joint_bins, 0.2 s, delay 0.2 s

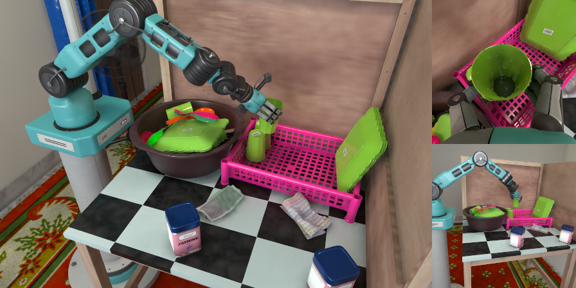R joints -1 49 81 -33 10 62, 694 178 241, 50 54 -68, 74 -68 0, 60, tips 0 -40 122, 19 35 123, 0 35 123, -19 32 123. Camera 899 -741 775, -32 75 -58, 92 39 -1

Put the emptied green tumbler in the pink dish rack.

127 158 89 127 130 135 108 128 128 128 128 128 128 128 128 128 128 128 128
